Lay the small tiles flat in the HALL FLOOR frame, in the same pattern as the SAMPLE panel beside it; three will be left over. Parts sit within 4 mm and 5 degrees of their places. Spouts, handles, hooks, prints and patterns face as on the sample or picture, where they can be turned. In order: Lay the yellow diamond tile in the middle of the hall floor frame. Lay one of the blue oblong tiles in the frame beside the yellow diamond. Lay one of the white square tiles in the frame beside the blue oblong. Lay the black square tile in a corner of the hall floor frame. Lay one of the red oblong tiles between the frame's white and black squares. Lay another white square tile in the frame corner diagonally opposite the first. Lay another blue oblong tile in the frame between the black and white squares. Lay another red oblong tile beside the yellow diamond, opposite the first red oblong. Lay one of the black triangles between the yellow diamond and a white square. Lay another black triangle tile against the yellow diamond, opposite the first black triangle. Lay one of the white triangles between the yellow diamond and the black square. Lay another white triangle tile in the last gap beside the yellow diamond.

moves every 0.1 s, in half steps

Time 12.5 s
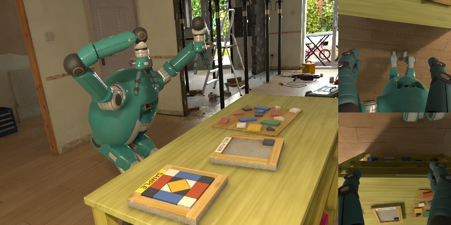C516 R467561571500600501553499585126t500425646i512574647m488574647e398525550 L538556635500600500446500416126t500575645i512426647m488426647e547524704

hold
R500494500 L500494500e505504497
R498482501e498482504 L498482501e511506488
R498468501e494466506 L498468501e514500484
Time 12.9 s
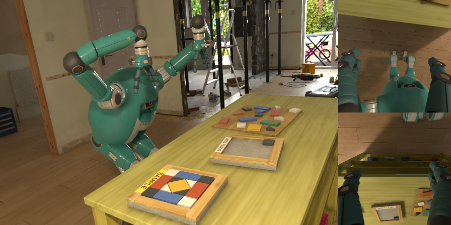C516 R467558571500600501553499585126t500425646i512574647m488574647e398523550 L537553635500600500446500416126t500575645i512426647m488426647e548525703

R498456501499500498500e494456509 L498456501499500498500e510490482
R498448501e496450512 L498448501e504480483
R500450500e496452512 L500450500e496468491
R500458500e497456509 L500458500e493462497
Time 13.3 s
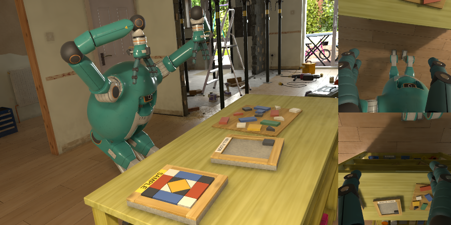C516 R467548572501600500553499585126t500425646i512574647m488574647e397512552 L537543635500600499446500416126t500575645i512426647m488426647e549520700

R500464500e497458507 L500464500e493462500
R500462500e498456508 L500462500e493460500
R502460499e498456508 L502460499e493458500
R502460499e498456508 L502460499e493458500
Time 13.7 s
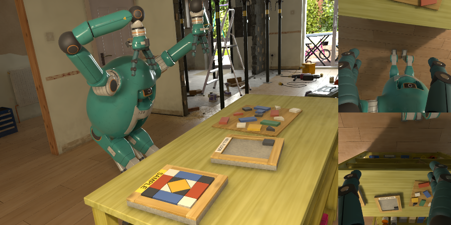C516 R467538572501600500553499585126t500425646i512574647m488574647e397503554 L537533635500600499446500416126t500575645i512426647m488426647e548512700

R499462498e497458507 L500464500e493460500
R499470498e498460504 L500470500e497464502
R502484499501500502500e500470500 L502484499501500502500e499474503
L502498496
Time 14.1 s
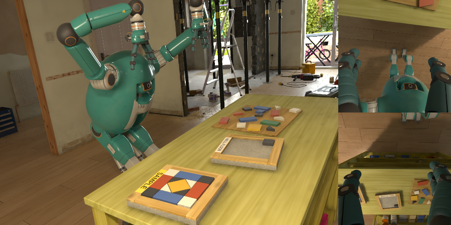C516 R467533571500600501553499585126t500425646i512574647m488574647e396494555 L537528635500600500446500416126t500575645i512426647m488426647e547504700

R502502499
hold
hold
hold
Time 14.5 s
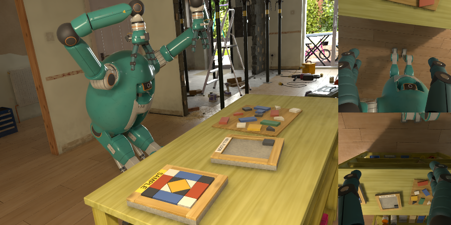C516 R467533571500600501553499585126t500425646i512574647m488574647e396494555 L538528635500600500446500416126t500575645i512426647m488426647e547504700

B501499499
B504496497
B509491494
L501500497 B514486490
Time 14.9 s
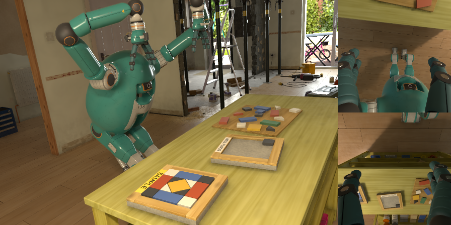C516 R467533569500600500554500584126t500425646i512574647m488574647e396494553 L538528632500600500445500416126t500575645i512426647m488426647e548504697

B519482487
B523478484
B527474481
B531470478
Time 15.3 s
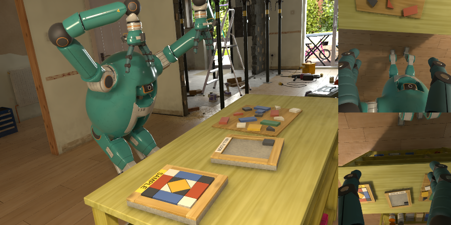C516 R465533551500600501558500581126t500425646i512574647m488574647e393494541 L539528609500600500441500419126t500575645i512426647m488426647e552504677

B533467476
B535465474
B536464474
B537463473
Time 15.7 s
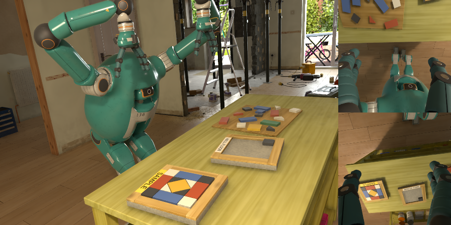C516 R459533526500600501565499576126t500425646i512574647m488574647e387494523 L538528578500600500435500424126t500575645i512426647m488426647e556504646

B538463473
B537463473
B536464474
B534466475
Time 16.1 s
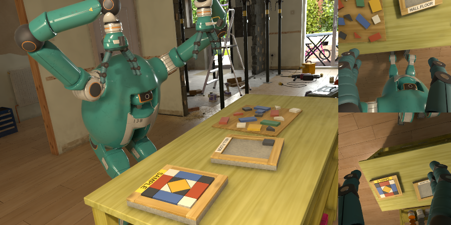C516 R452533501500600501571499571126t500425646i512574647m488574647e380494503 L535528546500600500429500430126t500575645i512426647m488426647e559504612

B532469477
B529472479
B525475482
B521479485
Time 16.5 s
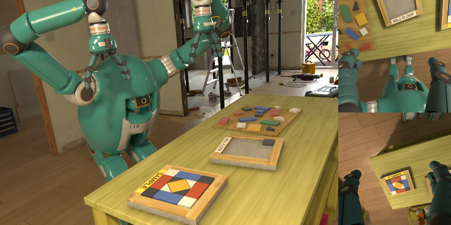C516 R445533482500600501575499566126t500425646i512574647m488574647e373494489 L531528523500600500424500435126t500575645i512426647m488426647e558504586

B517483488
B513488490
B508493494
B503497498
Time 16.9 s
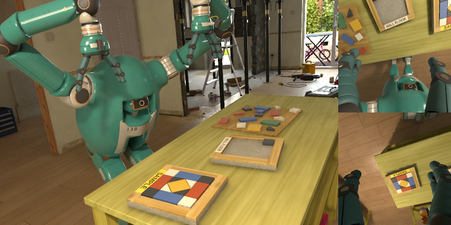C516 R442533475500600501577499564126t500425646i512574647m488574647e369494483 L528528514500600500423500437126t500575645i512426647m488426647e558504574

hold
hold
hold
hold
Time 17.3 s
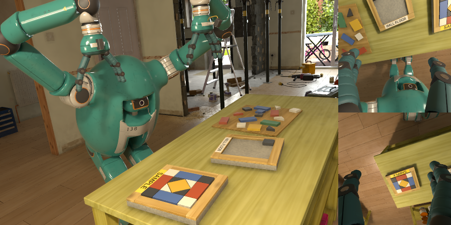C516 R442533476500600501577499564126t500425646i512574647m488574647e369494483 L528528514500600500423500437126t500575645i512426647m488426647e558504574

E502501
E519507
E549519
E581531
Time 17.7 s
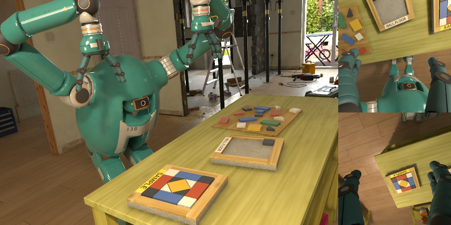C516 R442533476500600501577499564126t500425646i512574647m488574647e369494483 L528528514500600500423500437126t500575645i512426647m488426647e558504574

E603540
E606541
E589534
E556521
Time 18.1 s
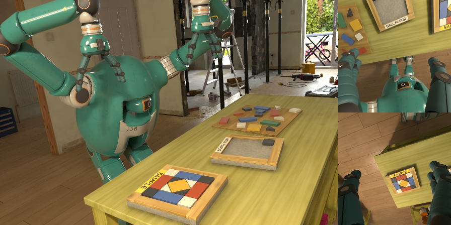C516 R442533476500600501577499564126t500425646i512574647m488574647e369494482 L528528514500600500423500437126t500575645i512426647m488426647e558504574

hold
hold
hold
hold
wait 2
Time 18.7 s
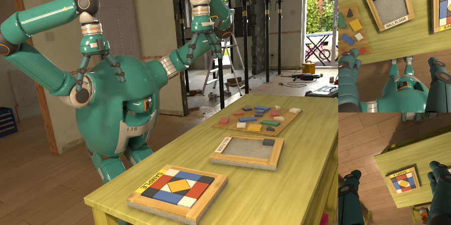C516 R442533476500600501577499564126t500425646i512574647m488574647e369494482 L528528514500600500423500437126t500575645i512426647m488426647e558504574

L512510507500498500500t500496500i500504500m500504500e507498517
L527524515500494500500t500488500i500512500m500512500e512496536
L545542527500490500500t500488500i500512500m500512500e520500557
L562558534500486500500t500490500i500511500m500511500e530516566
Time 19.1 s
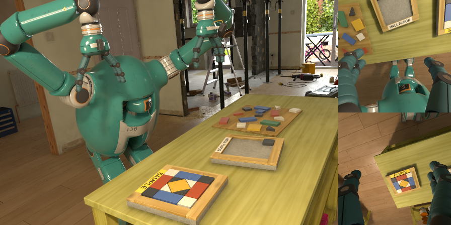C516 R442533476500600501577499564126t500425646i512574647m488574647e369494482 L534534517500600500426500433111t500565646i512437647m488437647e560504581

L572566540498484501500t500493500i500511500m500511500e535530571
L577572542500482500500t500494500i500511500m500511500
L579572544500482500500t500495500i500511500m500511500
L580574546500482500500t500494500i500511500m500511500
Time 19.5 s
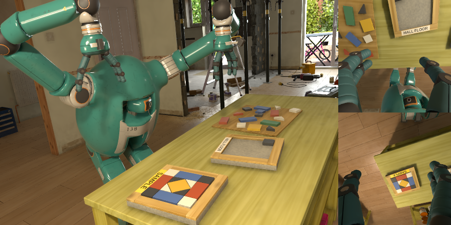C516 R442533476500600501577499564126t500425646i512574647m488574647e369494482 L549547526500600500434500425093t500558646i512448647m488448647e568512597

L579572544500482500500t500493500i500510500m500510500
L579572544500482500500t500492500i500504500m500504500
L579572544500484500500t500491500i500503500m500503500
L577570542500484500500t500495500i500500499m500500499
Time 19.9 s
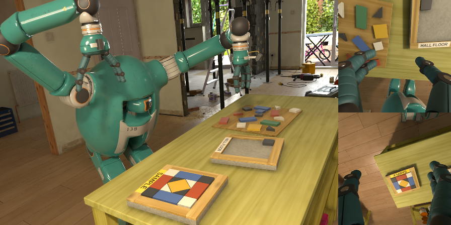C516 R442533476500600501577499564126t500425646i512574647m488574647e369494482 L569565537499600500446500416074t500548646i512457647m488457647e571520611

L569562538499484498500t500496499i500507499m500507499
L559554533501486498500t500500499i500501500m500501500
L542540523500490500500t500497499
L527526513500494500500t500497500
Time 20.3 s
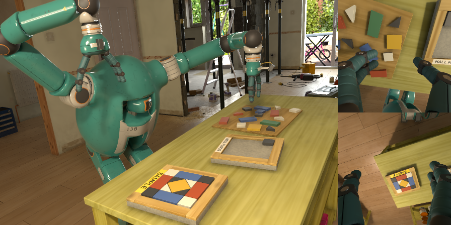C516 R442533476500600501577499564126t500425646i512574647m488574647e369494482 L581577544500600500455500411068t500545645i512460647m488460647e571525618

L512510507
L502502501
hold
hold
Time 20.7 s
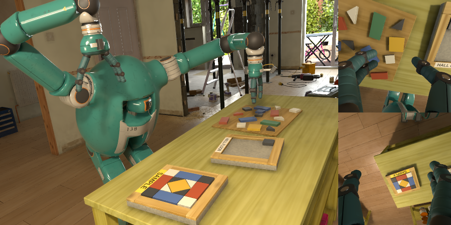C516 R442533476500600501577499564126t500425646i512574647m488574647e369494482 L583579545500600500456500410065t500542645i512459647m488459647e571525619

L499514498
L498532499t500495500i500503500m500503500
L496556499t500498500i500502500m500502500
L495574497500498500500t500494500i500505500m500505500
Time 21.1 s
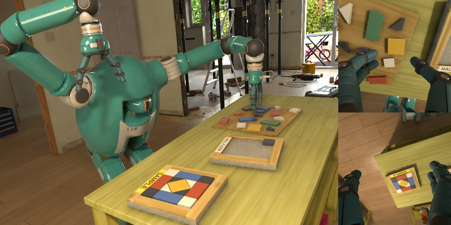C516 R442533476500600501577499564126t500425646i512574647m488574647e369494482 L583586545500600500456500410061t500539645i512461647m488461647e571527619

L495582497t500501500i500501500m500501500
L495578497t500501500e504512493
L496560499
L498538499
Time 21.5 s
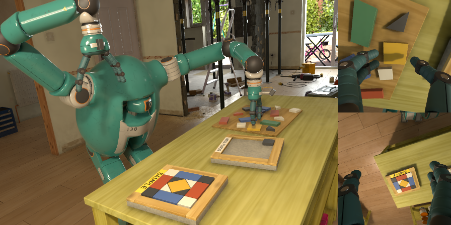C516 R442533476500600501577499564126t500425646i512574647m488574647e369494482 L581603544500600500456500410060t500539645i512462647m488462647e572530617

L498520501
hold
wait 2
L500502500
L500506500
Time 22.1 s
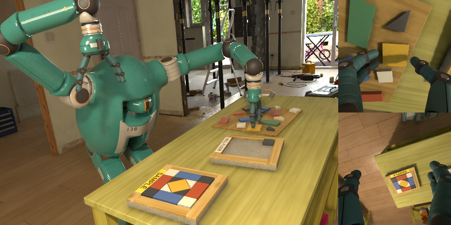C516 R442533476500600501577499564126t500425646i512574647m488574647e369494482 L581605544500600500456500410060t500539645i512462647m488462647e573531617

L500510500
L498512501
L498512501
L500510500
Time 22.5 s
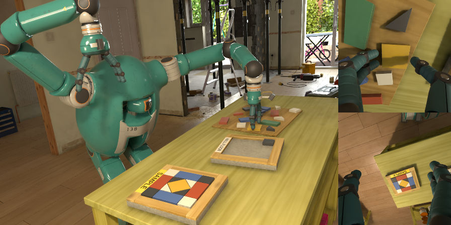C516 R442533476500600501577499564126t500425646i512574647m488574647e369494482 L581607544500600500456500410060t500539645i512462647m488462647e573532617

L500510500
L500512500
L500512500
L500510500
